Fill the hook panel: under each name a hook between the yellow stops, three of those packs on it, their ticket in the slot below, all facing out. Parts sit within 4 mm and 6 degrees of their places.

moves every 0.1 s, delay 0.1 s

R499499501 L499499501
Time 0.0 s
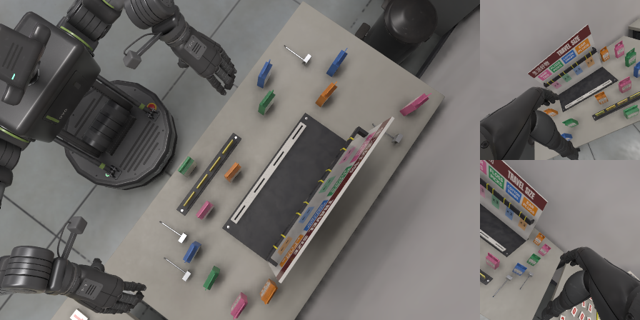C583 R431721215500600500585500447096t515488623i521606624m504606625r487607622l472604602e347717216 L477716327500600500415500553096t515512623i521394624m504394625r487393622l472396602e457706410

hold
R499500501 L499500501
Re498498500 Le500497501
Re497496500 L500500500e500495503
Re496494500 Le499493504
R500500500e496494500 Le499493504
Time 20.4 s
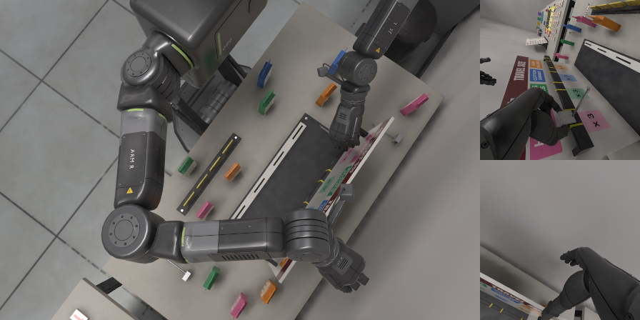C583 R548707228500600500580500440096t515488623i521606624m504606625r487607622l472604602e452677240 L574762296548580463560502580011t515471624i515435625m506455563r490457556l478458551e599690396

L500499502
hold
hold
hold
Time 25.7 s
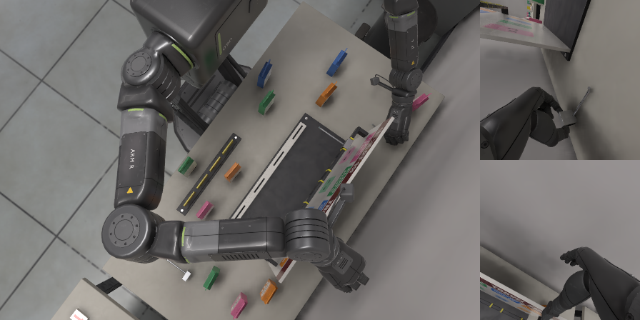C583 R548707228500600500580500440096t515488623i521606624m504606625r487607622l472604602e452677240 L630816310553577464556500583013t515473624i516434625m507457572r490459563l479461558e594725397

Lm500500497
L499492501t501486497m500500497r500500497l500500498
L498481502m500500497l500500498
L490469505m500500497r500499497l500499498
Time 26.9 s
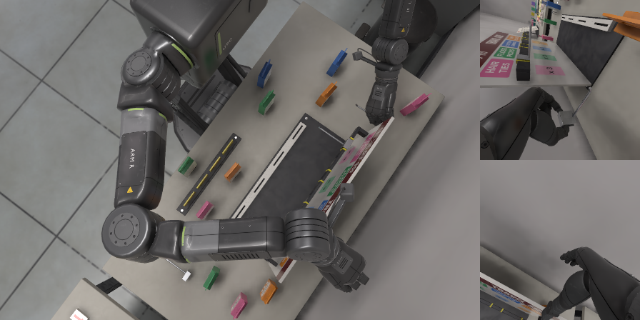C583 R548707228500600500580500440096t515488623i521606624m504606625r487607622l472604602e452677240 L607787321553577464557500582011t515472624i516435625m507456563r490458556l478458551e599705422

L458463507e500476508
L458463499500501501500
L458464491501501501500
L458466482
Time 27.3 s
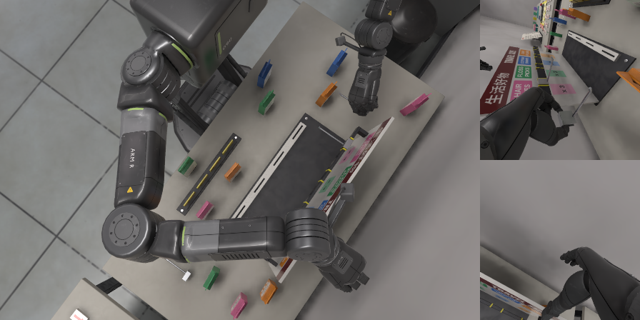C583 R548707228500600500580500440096t515488623i521606624m504606625r487607622l472604602e452677240 L590772324552578464557500582012t515472624i516435625m507456563r490458556l478458551e599696426

L460470475501500501500
L463473468501501502500
L465475463e500484449
L467479459e497485445
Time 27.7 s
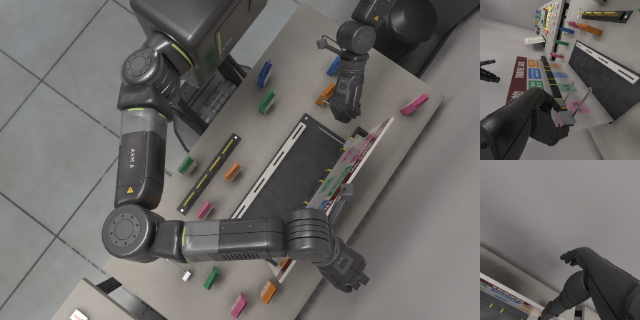C583 R548707228500600500580500440096t515488623i521606624m504606625r487607622l472604602e452677240 L574760314550579465558500581012t515472624i516435625m507456563r490458556l478458551e600690413

L471484456500500501500e493489445
L474487453e489492445
L476490450500501501500t502487496e484493444
L480493451
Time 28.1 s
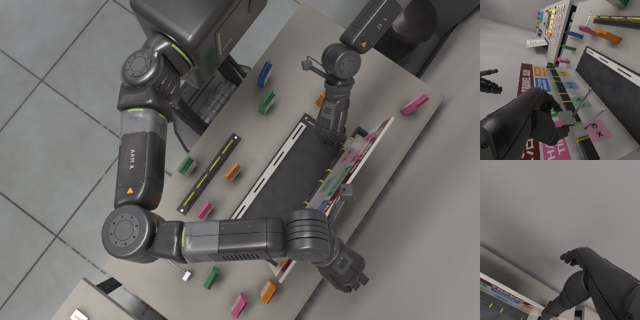C583 R548707227500600500580500440096t515488623i521606624m504606625r487607622l472604602e452677240 L562753296549580465558500581012t515472624i516435625m507456563r490458556l478458551e597685390

L485497453
L494502463
L503507478
L508507491
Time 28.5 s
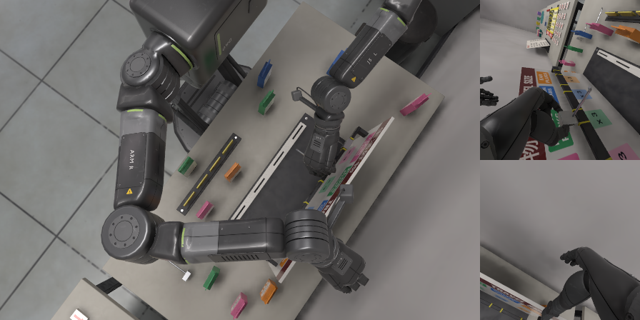C583 R548707227500600500580500440096t515488623i521606624m504606625r487607622l472604602e452677240 L555753276548580465559500581011t516472624i516435625m507456563r490458556l478458551e590684372

L506504499
hold
hold
hold
